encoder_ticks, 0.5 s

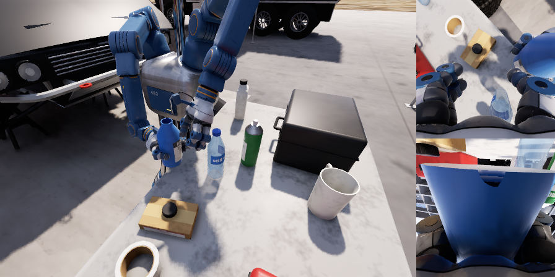R joints -31 102 -16 76 -48 -80 -81, 432 284 868, 17 98 0, -98 17 0, 55, tips 0 -41 115, 15 35 117, -15 37 117. L joints 57 30 25 119 2 2 9, 454 375 974, 52 -15 -84, -52 -84 -18, 65, tips 0 45 116, 15 -43 117, -15 -43 117. Torso joints 266. Camera 798 643 1302, -68 -41 -61, -51 86 0
1693,3204,1866,2910,1503,1134,1128,55,0,-41,115,15,35,117,-15,37,117,2701,2391,2330,3401,2070,2075,2148,65,0,45,116,15,-43,117,-15,-43,117,266

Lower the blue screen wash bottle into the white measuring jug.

1692,3201,1866,2913,1504,1136,1129,40,0,-22,110,15,17,111,-15,16,111,3203,2490,2830,3552,1981,2117,1965,65,0,45,116,16,-44,117,-15,-44,117,266
